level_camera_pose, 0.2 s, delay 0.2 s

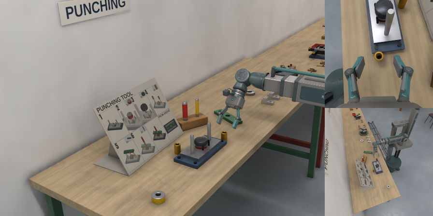R 247 746 1551, -42 79 -45, -73 0 68, 69. Base. Camera 1686, -2 39 92, 100 6 0
R562686638458579455427500568069 B500500500

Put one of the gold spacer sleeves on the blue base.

R561691637458579455427500568048
